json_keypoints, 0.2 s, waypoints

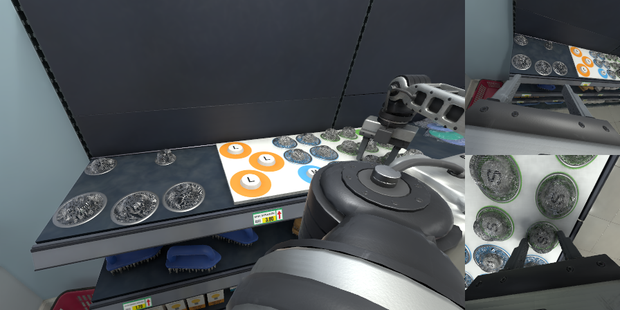R -16 -695 1050, 0 -1 -100, -97 26 -1, 58. L 374 -5 1247, 38 -73 -57, -84 -53 12, 83. Base. Head -58 33. Camera 87 -76 1375, 45 -71 -54, -85 -53 0
{"right": {"points": [-16.7, -694.9, 1170.4, 21.7, -705.5, 1050.6, -54.0, -685.4, 1050.2]}, "left": {"points": [328.6, 82.6, 1314.9, 330.4, -32.4, 1252.9, 417.3, 21.9, 1240.6]}, "base": [0.0, 0.0, 0.000], "head": [-1.011, 0.576]}

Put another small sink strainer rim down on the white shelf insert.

{"right": {"points": [-16.7, -694.8, 1170.4, 24.8, -706.4, 1050.6, -57.1, -684.6, 1050.1]}, "left": {"points": [328.7, 82.9, 1314.9, 330.4, -32.1, 1252.9, 417.3, 22.2, 1240.5]}}
